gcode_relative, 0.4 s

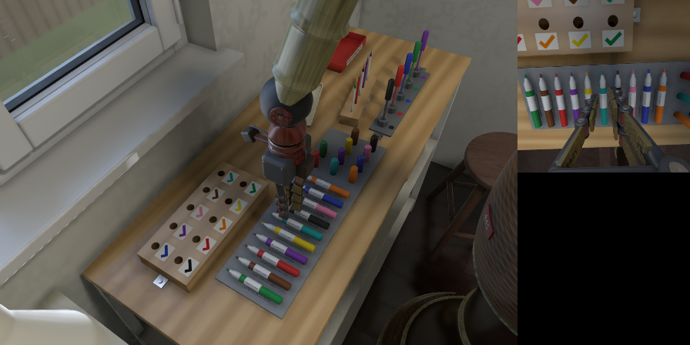R 558 -17 66, 0 0 -100, -34 -94 0, 19. Camera 463 476 755, 19 -63 -76, -97 -23 -6

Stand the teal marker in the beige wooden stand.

G91 G1 X-0.6 Y1.5 Z-30.9
